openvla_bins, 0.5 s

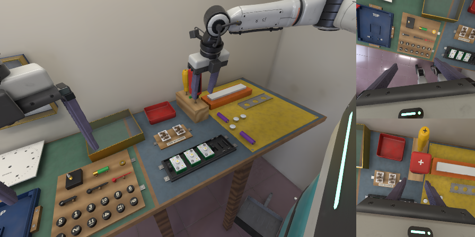R 95 -102 640, -3 62 78, 89 -34 30, 64. L -222 86 294, 9 78 62, 66 -51 55, 128. Base. Camera 474, -9 -78 -62

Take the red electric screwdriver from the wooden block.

118 116 145 128 128 128 127 128 128 128 128 128 128 255 128 128 128
